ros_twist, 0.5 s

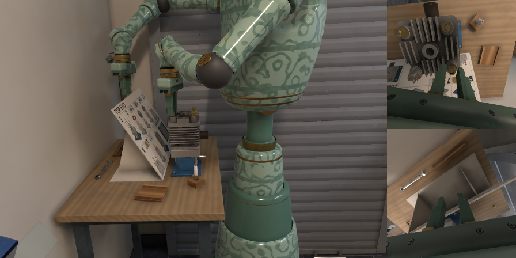R 478 -274 271, 0 0 -100, -58 -82 0, 24. L 326 -13 233, 1 0 -100, 56 83 0, 20. Base. Camera 461 979 485, -20 -93 -31, -97 22 -4

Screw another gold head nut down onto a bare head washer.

right_twist: {linear: {x: 0.000, y: 0.000, z: 0.000}, angular: {x: 0.00, y: 0.00, z: 0.00}}
right_gripper: {position: 0.024}
left_twist: {linear: {x: -0.001, y: 0.001, z: 0.000}, angular: {x: 0.00, y: 0.01, z: 1.55}}
left_gripper: {position: 0.020}
cmd_vel: {linear: {x: 0.000, y: 0.000}, angular: {z: 0.000}}
